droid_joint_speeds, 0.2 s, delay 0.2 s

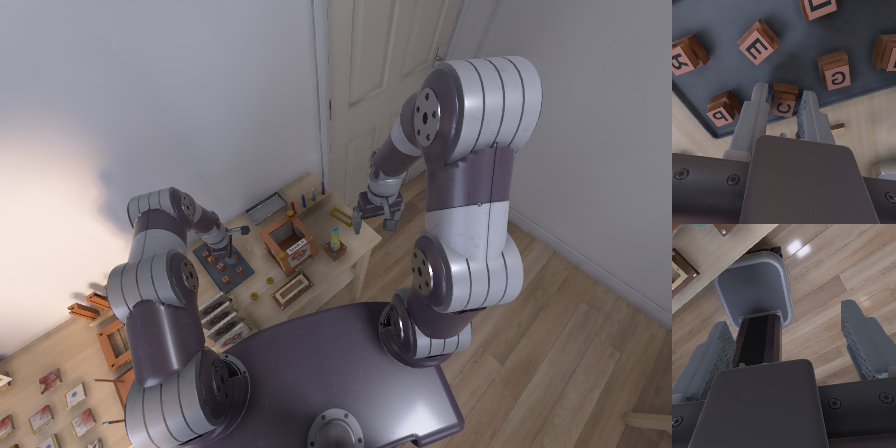R joints 7 9 19 124 0 28 -7, 347 -226 300, 0 0 -100, 0 -100 0, 94. L joints 5 69 18 69 0 23 80, 507 229 33, 0 0 -100, 100 -9 0, 28. Torso joints 842. Base. Camera 10 -19 903, 51 -15 -85, -28 -96 0

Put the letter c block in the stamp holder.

[0.00, 0.00, 0.00, 0.00, 0.00, 0.00, 0.00, 0.00, 0.00, -0.08, 0.01, 0.06, 0.00, 0.01, 0.00, 0.89, 0.000, 0.000, 0.000, 0.00]
